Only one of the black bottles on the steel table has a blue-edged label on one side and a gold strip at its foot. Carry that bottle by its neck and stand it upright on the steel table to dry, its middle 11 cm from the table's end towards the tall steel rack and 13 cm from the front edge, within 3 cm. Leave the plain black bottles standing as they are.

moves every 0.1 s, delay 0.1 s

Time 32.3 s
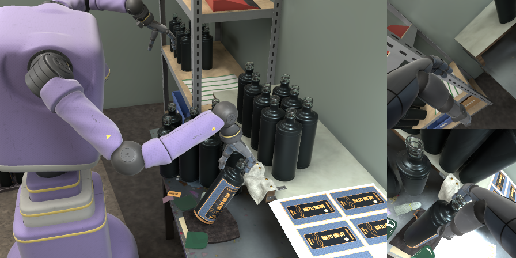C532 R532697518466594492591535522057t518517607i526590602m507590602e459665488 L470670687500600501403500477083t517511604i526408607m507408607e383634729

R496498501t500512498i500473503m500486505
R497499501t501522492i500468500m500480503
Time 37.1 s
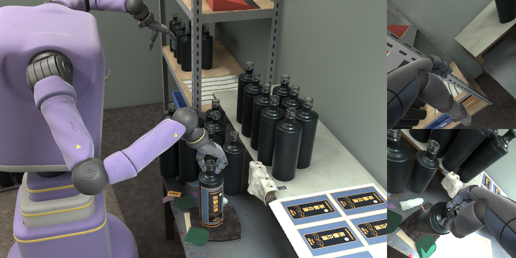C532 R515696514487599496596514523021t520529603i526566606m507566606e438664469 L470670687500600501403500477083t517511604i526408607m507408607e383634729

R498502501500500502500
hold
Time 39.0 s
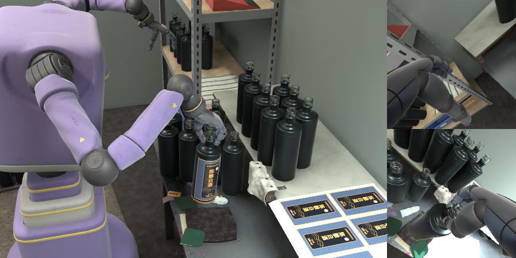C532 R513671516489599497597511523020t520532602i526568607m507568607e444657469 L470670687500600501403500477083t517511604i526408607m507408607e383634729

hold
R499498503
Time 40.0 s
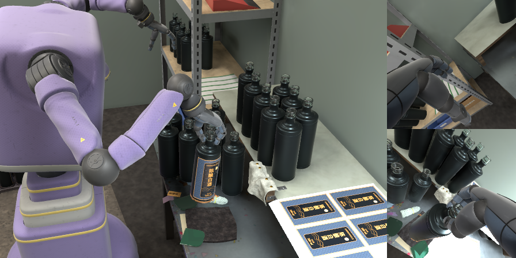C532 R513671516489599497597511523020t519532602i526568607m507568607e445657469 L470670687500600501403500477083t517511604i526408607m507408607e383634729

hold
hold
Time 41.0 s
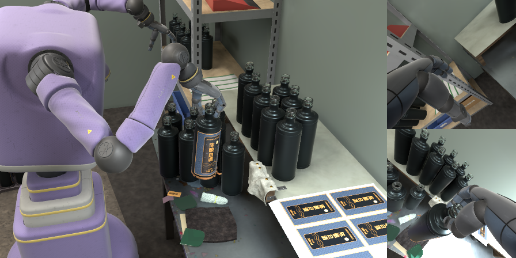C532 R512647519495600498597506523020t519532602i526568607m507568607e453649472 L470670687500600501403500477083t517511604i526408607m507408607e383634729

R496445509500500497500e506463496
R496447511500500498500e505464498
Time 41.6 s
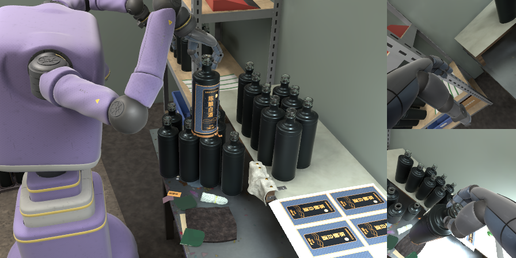C532 R509615529500600499597500523020t519533602i526568607m507568607e463624477 L470670687500600501403500477083t517511604i526408607m507408607e383634729

R487479549e504471511
R486485551e504474513
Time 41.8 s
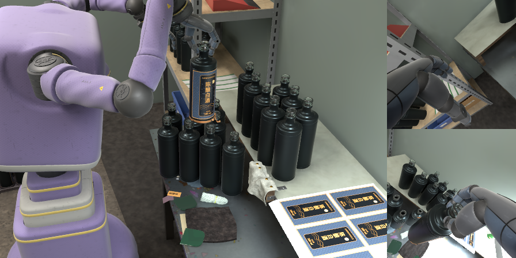C532 R506609541501600500597499523020t519533602i526568607m507568607e467612484 L470670687500600501403500477083t517511604i526408607m507408607e383634729

R487491553500499499500e502475513 Le516503497
R487495553e502478515
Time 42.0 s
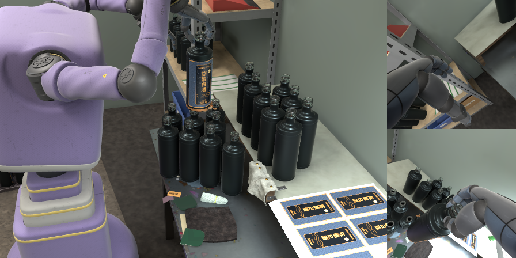C532 R504607553501600500597499524020t519533602i526568607m507568607e469605490 L470670687500600501403500477083t517511604i526408607m507408607e383634729

R486498552e502481516
R487499553e504485521
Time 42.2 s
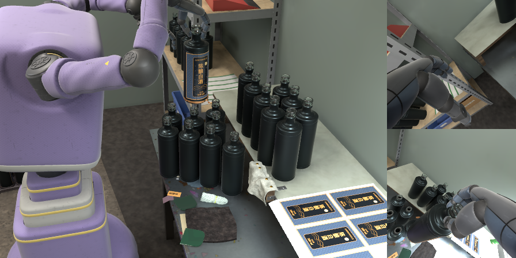C532 R502607561502600500597498524020t519533602i526568607m507569607e470602494 L470670687500600501403500477083t517511604i526408607m507408607e383634729

R487498553e506489527
R487499553e506493528
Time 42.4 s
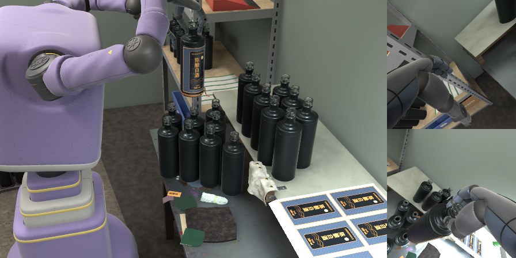C532 R500607572502600500597498524020t519533602i526568607m507569607e471597502 L470670687500600501403500477083t517511604i526408607m507408607e383634729

R486498552e501488525
R486499552e498486526
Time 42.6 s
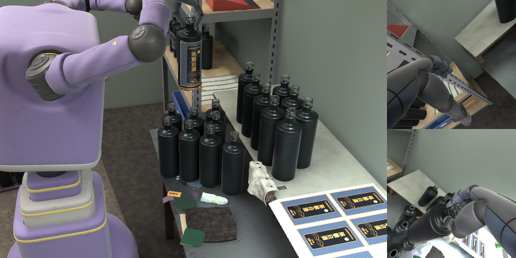C532 R498607584502600500597498524020t519533602i526568607m507569607e473594511 L470670687500600501403500477083t517511604i526408607m507408607e383634729

R487499552e499492528
R487499552e499496531
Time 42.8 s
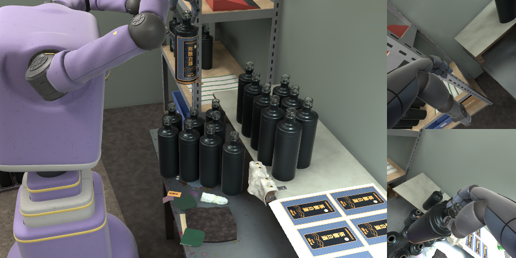C532 R494607598502600500597498523020t519533602i526568607m507569607e472589526 L470670687500600501403500477083t517511604i526408607m507408607e383634729

R487499552t501525486i500477493e497497532
R487499553501500500500e495498532
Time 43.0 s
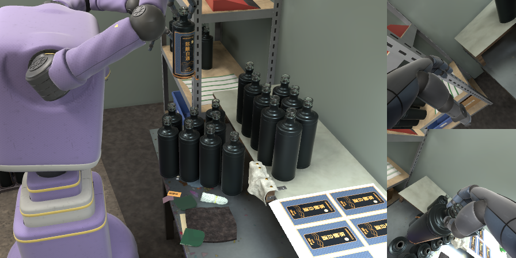C532 R493607606502600500597498523020t519533602i526568607m507569607e472588531 L470670687500600501403500477083t517511604i526408607m507408607e383634729

R487500552e494500532
R487503552500500500500e492502532
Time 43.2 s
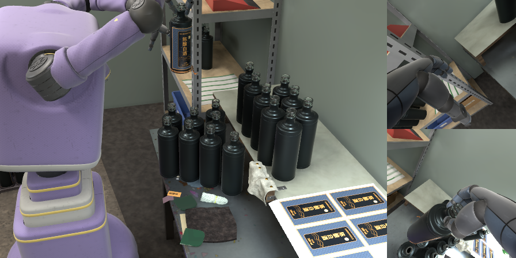C532 R490607618502600500597498523020t519533602i526569608m507569608e470587542 L470670687500600501403500477083t517511604i526408607m507408607e383634729

R488513548e491501527
R490524543e492501518
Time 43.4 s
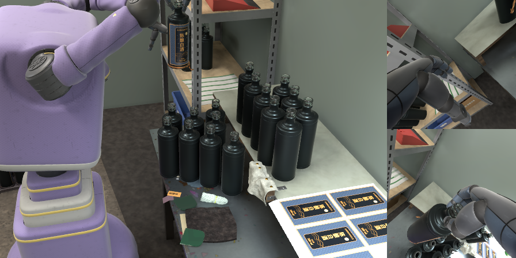C532 R487610631502600500597499523020t519533602i526569608m507569608e465587557 L470670687500600501403500477083t517511604i526408607m507408607e383634729

R495536528e501505503
R499545513e514516491
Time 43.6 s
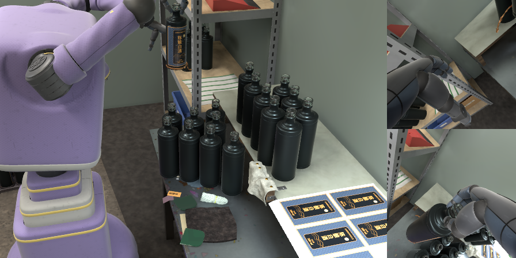C532 R487618638502600500597498523020t519533602i526569608m507569608e463588562 L470670687500600501403500477083t517511604i526408607m507408607e383634729

R500550504e520521484
R500551501e520522483
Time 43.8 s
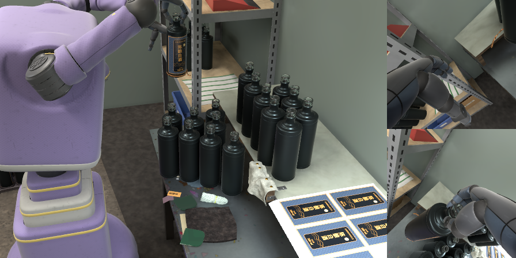C532 R487629638502600500597498523020t519533602i526569608m507569608e466593562 L470670687500600501403500477083t517511604i526408607m507408607e383634729

R500550501e521529484
R501550501e521536485
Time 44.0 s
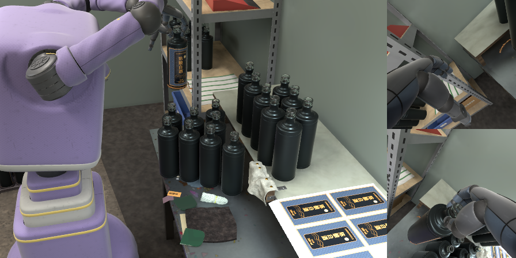C532 R487641638502600500597498523020t519533602i526569608m507569608e469599561 L470670687500600501403500477083t517511604i526408607m507408607e383634729

R501551501501500500500e520542487
R501550502e517544487
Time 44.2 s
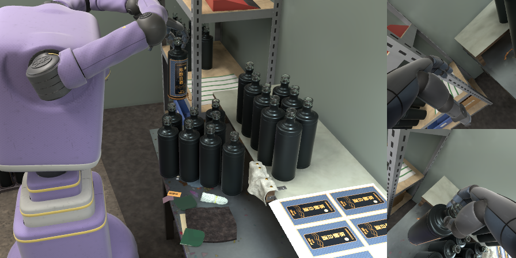C532 R488652638502600500597498523020t519533602i526569608m507569608e472608561 L470670687500600501403500477083t517511604i526408607m507408607e383634729

R501551502e514547487
R501550501e511547486
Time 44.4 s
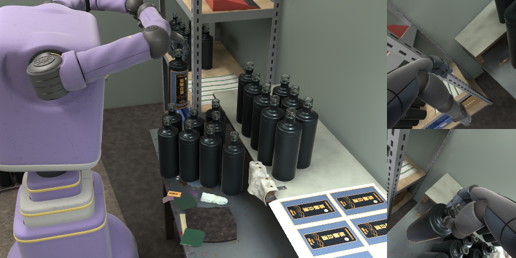C532 R489664638502600500597498523020t519533602i526569608m507569608e474619561 L470670687500600501403500477083t517511604i526408607m507408607e383634729

R501550501e507548486
R501549501e504546486
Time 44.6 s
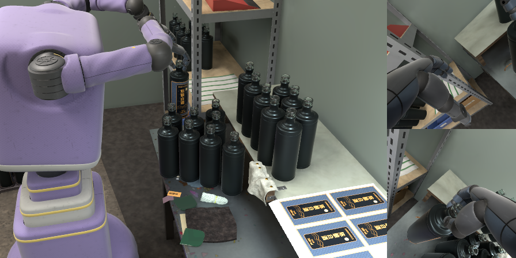C532 R489675638502600500597498524020t519533602i526569608m507569608e474629561 L470670687500600501403500477083t517511604i526408607m507408607e383634729

R501544501e501543486
R500540502e500535486
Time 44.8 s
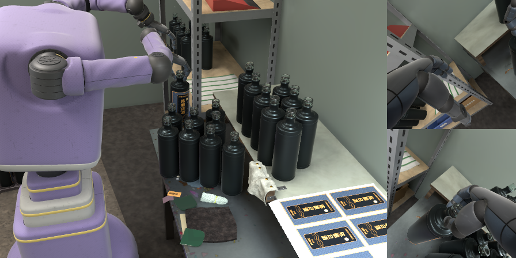C532 R489686638502600500597498524020t519533602i526569608m507569608e473639561 L470670687500600501403500477083t517511604i526408607m507408607e383634729

R500529502
R500518502e502516487
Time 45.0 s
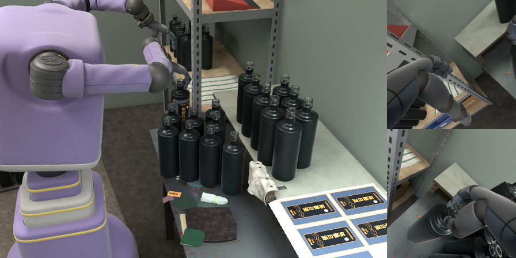C532 R490693638502600500597498524020t519533602i526569608m507569608e472644561 L470670687500600501403500477083t517511604i526408607m507408607e383634729

R500507502501500500500
hold
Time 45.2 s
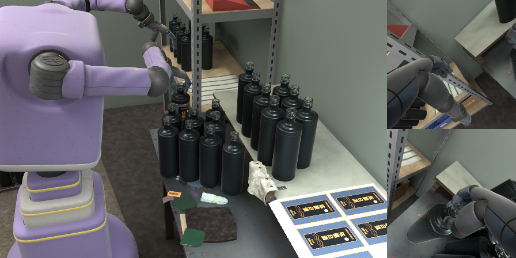C532 R490695638502600500597498524020t519533602i526569608m507569608e471647561 L470670687500600501403500477083t517511604i526408607m507408607e383634729

hold
Rt502525485
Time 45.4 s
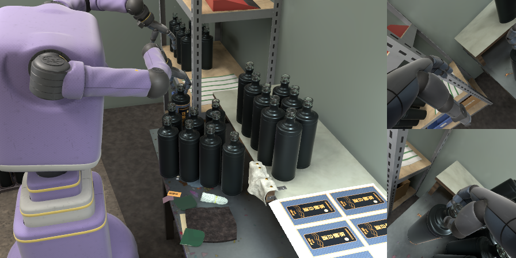C532 R490695638502600501597498524020t519533602i526569608m507569608e471647560 L470670687500600501403500477083t517511604i526408607m507408607e383634729

R499499501
hold
R499500501
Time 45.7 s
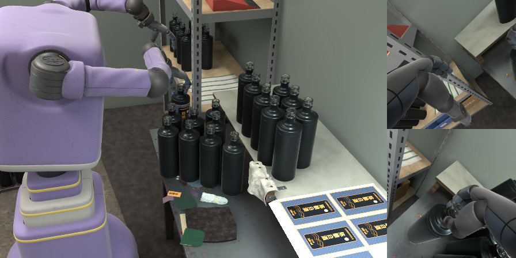C532 R490695638502600501597498524020t519533602i526569608m507569608e471647560 L470670687500600501403500477083t517511604i526408607m507408607e383634729

R499503501
R499505501
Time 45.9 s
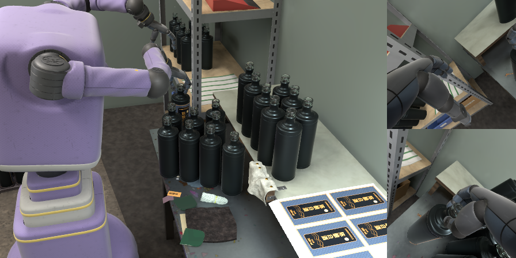C532 R490695638502600501597498524020t519533601i526569608m507569608e471647560 L470670687500600501403500477083t517511604i526408607m507408607e383634729

R500505501
R500505502
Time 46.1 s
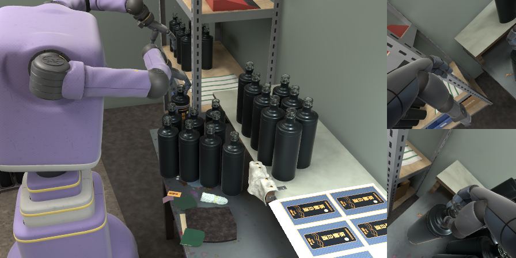C532 R490696638502600500597498524020t519533601i526569608m507569608e471647560 L470670687500600501403500477083t517511604i526408607m507408607e383634729

R499505502
R498505501
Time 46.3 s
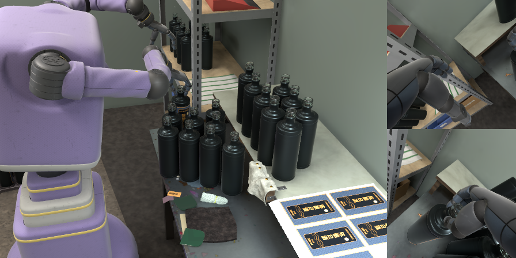C532 R490698638502600501597498524020t519533601i526569608m507569608e471648561 L470670687500600501403500477083t517511604i526408607m507408607e383634729

R499499500
R500498500 L499501501
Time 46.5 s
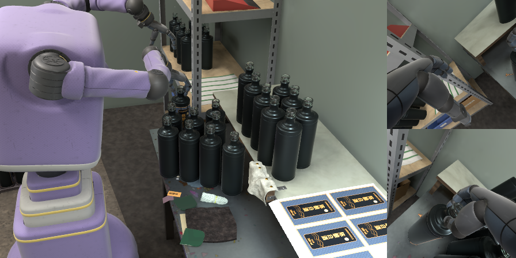C532 R490698638502600501597498524020t519533601i526569608m507569608e471648560 L470670687500600501403500477083t517511604i526408607m507408607e383634729

hold
hold
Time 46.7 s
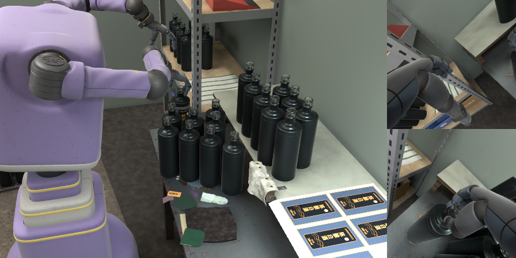C532 R490697638502600501597498524020t519533601i526569608m507569608e471648560 L470670687500600501403500477083t517511604i526408607m507408607e383634729

hold
L498501502
R499501502t501515493i500487497m500493499
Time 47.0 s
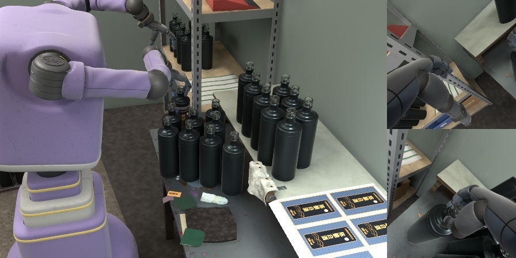C532 R490697638502600500597498524020t519533601i526569608m507569608e471648560 L470670687500600501403500477083t517511604i526408607m507408607e383634729

Rt500501500i500499500m500499500
Rt500498500i500502500m500502500
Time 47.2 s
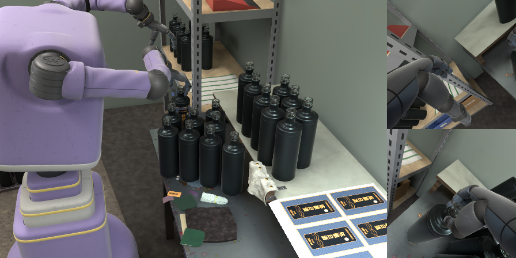C532 R490697638502600501597498524020t519533601i526569608m507569608e471648560 L470669687500600501403500477083t517511604i526408607m507408607e383634729

Rt500496500i500504500m500504500
Rt499485502i500509499m500509499
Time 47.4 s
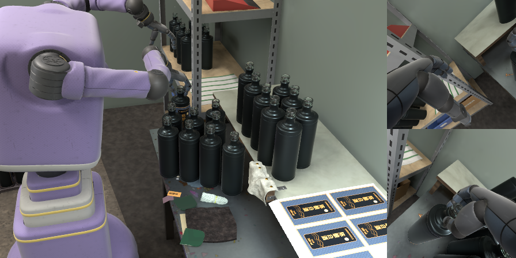C532 R490697638502600501597498524024t519531602i526571608m507571608e471648560 L470669687500600501403500477083t517511604i526408607m507408607e383634729

Rt498470503i500515499m500516499
Ri500509499m500510499
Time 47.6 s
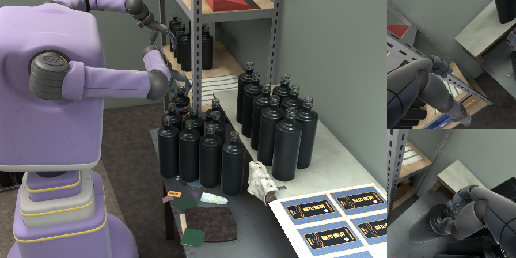C532 R490697638502600501597498524035t519524603i526575607m507575607e471648560 L470670687500600501403500477083t517511604i526408607m507408607e383634729

Rt499482501i500502499m500502499
Rt499494500i500497499m500497499
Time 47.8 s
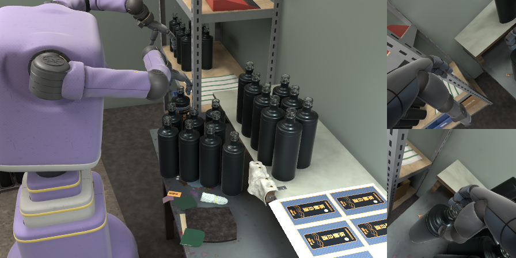C532 R490697638502600501597498524059t518508605i526583607m507583607e471648560 L470670687500600501403500477083t517511604i526408607m507408607e383634729

Ri500497500m500497500
Ri500498500m500498500
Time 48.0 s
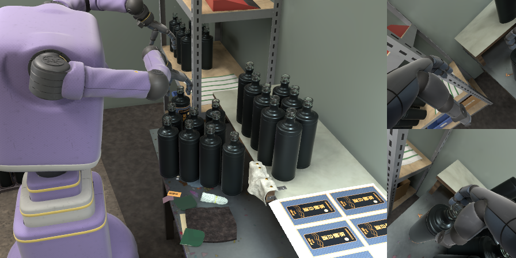C532 R490697638502600501597498524062t517502605i526580606m507580606e471648560 L470670687500600501403500477083t517511604i526408607m507408607e383634729

Rt500499500
hold
R499499501
R499496501
